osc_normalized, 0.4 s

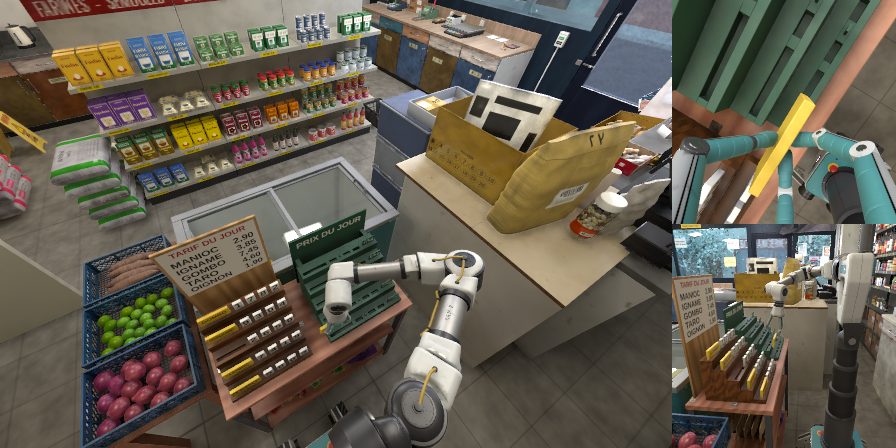R 387 -238 145, 11 1 -99, -99 0 -11, 10, tips 0 -13 200, 9 6 201, -8 6 201. Base. Camera 44 -50 1186, 56 -33 -76, -51 -86 0

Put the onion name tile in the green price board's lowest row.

[0.005, -0.128, -0.307, 0.000, 0.000, 0.000, 1.00, 0.000, 0.000, 0.000, 0.000, 0.000, 0.000, 0.000, 0.000, 0.000, 0.000, 0.000, 0.000]
